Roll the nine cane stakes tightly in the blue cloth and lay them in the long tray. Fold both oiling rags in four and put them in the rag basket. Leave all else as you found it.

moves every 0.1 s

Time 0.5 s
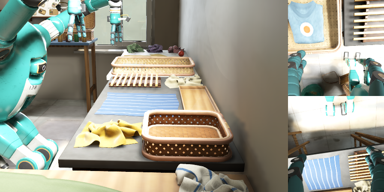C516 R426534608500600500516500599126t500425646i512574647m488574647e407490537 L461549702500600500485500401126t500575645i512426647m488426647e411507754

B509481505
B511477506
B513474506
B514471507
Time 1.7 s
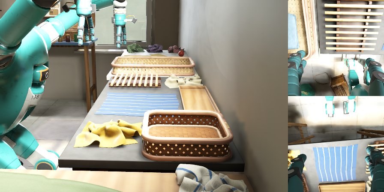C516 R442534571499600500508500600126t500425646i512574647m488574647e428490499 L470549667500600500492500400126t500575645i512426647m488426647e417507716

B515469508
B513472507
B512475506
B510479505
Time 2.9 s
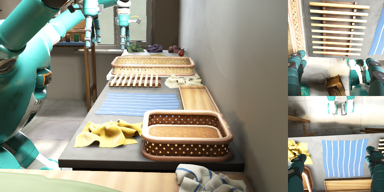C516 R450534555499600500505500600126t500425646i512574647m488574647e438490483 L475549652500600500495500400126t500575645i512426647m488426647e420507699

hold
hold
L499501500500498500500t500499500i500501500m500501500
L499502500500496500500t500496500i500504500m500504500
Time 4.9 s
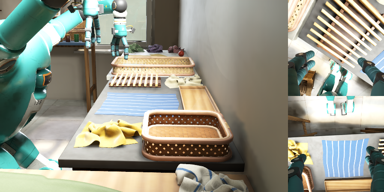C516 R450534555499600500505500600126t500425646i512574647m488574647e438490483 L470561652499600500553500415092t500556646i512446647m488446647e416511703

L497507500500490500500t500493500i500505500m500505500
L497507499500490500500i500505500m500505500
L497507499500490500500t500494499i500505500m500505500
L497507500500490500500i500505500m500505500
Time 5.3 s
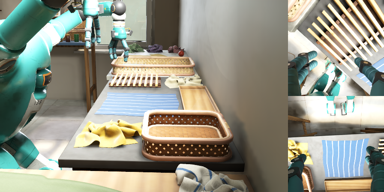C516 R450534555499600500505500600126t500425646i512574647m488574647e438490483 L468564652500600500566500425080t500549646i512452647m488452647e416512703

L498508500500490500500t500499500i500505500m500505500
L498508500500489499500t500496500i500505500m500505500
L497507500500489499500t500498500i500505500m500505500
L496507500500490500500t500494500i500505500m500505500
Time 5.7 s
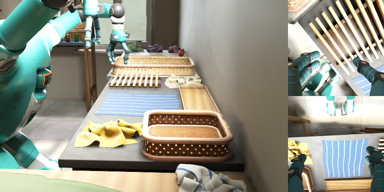C516 R450534555499600500505500600126t500425646i512574647m488574647e438490483 L467567652500600500577500437070t500545645i512458647m488458647e415513704

L497507500500490500500i500505500m500505500
L497507500500490500500t500495500i500505500m500505500
L497507500500490500500t500495500i500505500m500505500
L497507500500490500500t500495500i500505500m500505500
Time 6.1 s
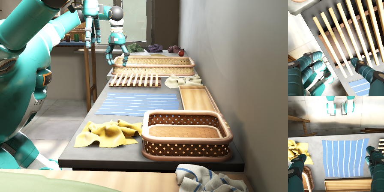C516 R450534555499600500505500600126t500425646i512574647m488574647e438490483 L466570652500600500586500449060t500540645i512463647m488463647e414514705

L497507500500489500500t500495500i500505500m500505500
L497507500499489500500t500495500i500505500m500505500
L497507500499490500500t500495500i500505500m500505500
L497507500500490500500t500495500i500505500m500505500
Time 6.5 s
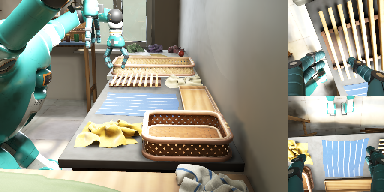C516 R450534555499600500505500600126t500425646i512574647m488574647e438490483 L464574652500600500593500464048t500534645i512469647m488469647e413515705

L497507500500490500500t500495500i500505500m500505500
L498507499500490500500t500495500i500505500m500505500
L497507499500489500500t500495500i500505500m500505500
L497507500500490500500t500495500i500505500m500505500
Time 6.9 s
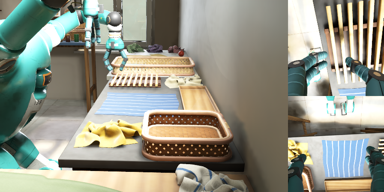C516 R450534555499600500505500600126t500425646i512574647m488574647e438490483 L463576652500600500597500477038t500529646i512474647m488474647e412515706

L497507500500490500500t500495500i500505500m500505500
L498506500500491500500t500495500i500505500m500505500
L498505500500493500500t500495500i500504500m500504500
L499503500500495500500t500494499i500505499m500505499
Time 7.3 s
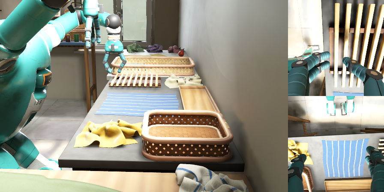C516 R450534555499600500505500600126t500425646i512574647m488574647e438490483 L462579652500600500600500491027t500523645i512479647m488479647e412516706

L499501500t500498500i500501500m500501500
hold
L500500500
hold
Lt500499500i500501500m500501500
L500502500500500499500
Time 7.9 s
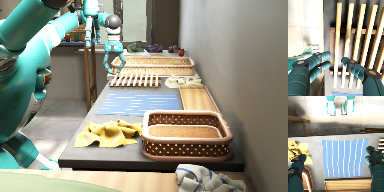C516 R450534555499600500505500600126t500425646i512574647m488574647e438490483 L462580652500600500600500494022t500520645i512481647m488481647e412516706

L500504500500500498500t500499500i500501500m500501500
L499506500500500497500t500497499i500503499m500503499
L500507500500500496500t500498500i500502500m500502500
L500508501500500496500t500496499i500503499m500503499
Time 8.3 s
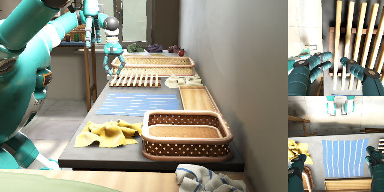C516 R450534555499600500505500600126t500425646i512574647m488574647e438490483 L462582652505600500600495494017t500518645i512483646m488483646e410517707

L499508500500500496500t500491497i500507498m500507498
L499508500t500498500i500501500m500501500
L500508500499500499500t500502501i500499501m500499501
L500507501t500505502
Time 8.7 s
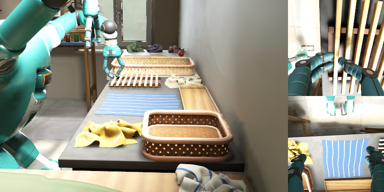C516 R450534555499600500505500600126t500425646i512574647m488574647e438490483 L462586652508600500599492494010t500514644i512486646m488486646e409517707

L500506500i500498501m500498501
L500505500
L500504500
hold
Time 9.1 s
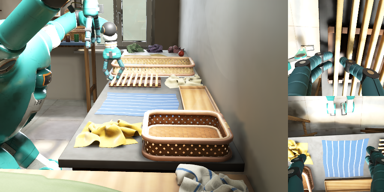C516 R450534555499600500505500600126t500425646i512574647m488574647e438490483 L462588652508600499599491494014t500516645i512485647m488485647e409518707

hold
hold
Lt500496501i500505500m500505500
hold
Lt500496500i500505500m500505500
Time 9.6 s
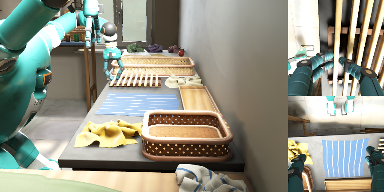C516 R450534555499600500505500600126t500425646i512574647m488574647e438490483 L462588652509600499599491494010t500514646i512487647m488487647e409518707

Lt500499500i500501500m500501500
Lt500496498i500503499m500503499
Lt500492497i500505498m500505498
Lt500490496i500507497m500507497
hold
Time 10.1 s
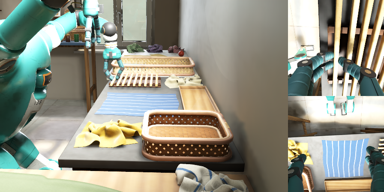C516 R450534555499600500505500600126t500425646i512574647m488574647e438490483 L462588652509600499599491494007t500513646i512488647m488488647e409518707

Li500508497m500507497
Li500507497
hold
hold
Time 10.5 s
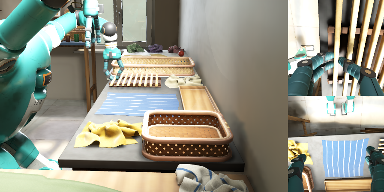C516 R450534555499600500505500600126t500425646i512574647m488574647e438490483 L462588652508600499599491494007t500513646i512488646m488488646e409518707

L500499500
L500497500
L500495500
L500494500
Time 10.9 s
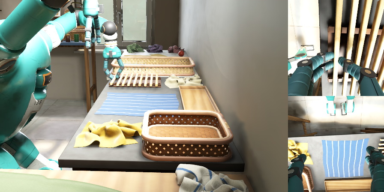C516 R450534555499600500505500600126t500425646i512574647m488574647e438490483 L462587652509600499599491494007t500513646i512488646m488488646e408518707

L501492499
L501489497
L502486494
L503486494
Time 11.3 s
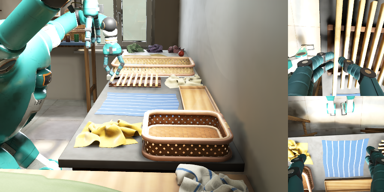C516 R450534555499600500505500600126t500425646i512574647m488574647e438490483 L463581650509600499599491495007t500513646i512488646m488488646e409517707

L503488494
L502491496
L501495498
hold
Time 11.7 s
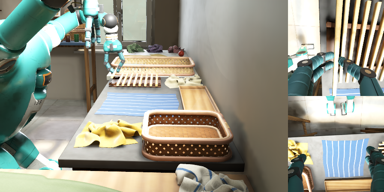C516 R450534555499600500505500600126t500425646i512574647m488574647e438490483 L463578649508600499599492494007t500513646i512488646m488489646e411516706

L500500500
hold
L500500499
R503502497500498500500t500504501i500497501m500497501 L502500495
R506504494500495500500t500503500i500497500m500497500 L505500489
R511508490500491500500t500505502i500496502m500496502 L510500480
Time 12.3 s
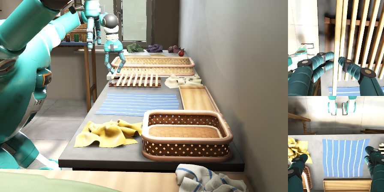C516 R452535553499600500500500600125t500428646i512571647m488571647e439492482 L465578645508600499599492495007t500513646i512488646m488488646e414515705

R515510487500487500500t500513504i500490503m500490503 L514500474
R517512484500485500500t500503500i500498500m500498500 L515501469e533489481
R518513484500485500500t500506501i500495501m500495501 L515501468e533488478
R518513484500484500500t500494497i500504498m500504498 L516500467
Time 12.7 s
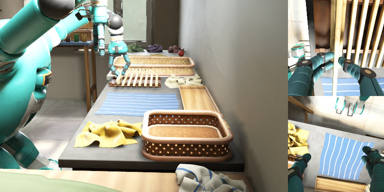C516 R459540546499600501477499597113t500435648i512566649m488566649e440498477 L471578632508600500599492494007t500513646i512488646m488489646e428511697

R518512483500484500500t500499498i500496498m500496498 L516500468
R518512483499484500500t500500498i500495498m500495498 L516500467
R518513484499485499500t500504499i500496499m500496499 L516500467
R518513484500485499500t500504499i500497499m500497499 L515501468
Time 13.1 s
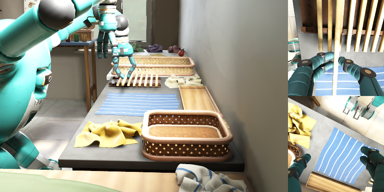C516 R467546539500600500455500589109t500436646i512562647m488562647e441504472 L478578617508600500599492495007t500513646i512488646m488489646e441509685

R518512483500484500500t500507500i500496500m500496500 L515501467e524496471
R518512483500484500500t500503500e498509491 L516500467e522495470
R517513484500484500500t500506500i500495500m500495500 L516500468e520497470
R517513484500484500500t500502500i500496500m500496500 L516500468e519499470
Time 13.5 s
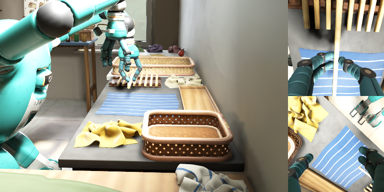C516 R475552532499600500434499575098t500442646i512557647m488557647e440509468 L485579603508600500600492495007t500513646i512488646m488489646e451507672

R518513484500485500500t500506500i500496500m500496500 L516500468e517500470
R518512484500485499500t500507500i500496500m500496500 L516500467
R518512484500484499500i500495500m500495500 L515501468
R518512484500484500500t500507500 L516500468
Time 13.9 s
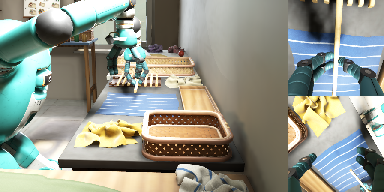C516 R483557524500600500418500558086t500449646i512552647m488552647e440513465 L492579588508600500599492495007t500513646i512489646m488489646e458508658

R518513484500484500500t500507500i500495500m500495500 L516500468
R517513484500485499500t500506500i500495500m500495500 L515501469
R516512485500486499500t500506500i500495500m500495500 L513502472
R514511488499487500500i500495500m500495500e501505499 L511504477
